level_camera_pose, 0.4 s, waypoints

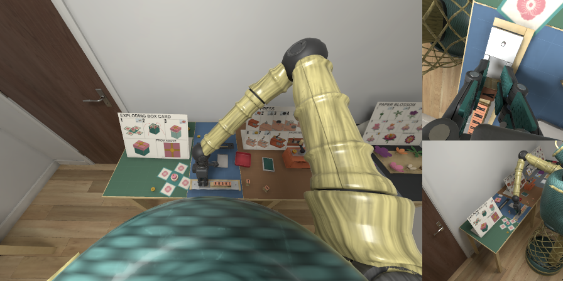R -45 757 313, 0 98 -18, 2 18 98, 21. Base. Camera 820, 0 78 62, 100 0 0
R489689328500598482502518598021 B500500500

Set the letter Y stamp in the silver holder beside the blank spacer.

R490691328501598482501518598017
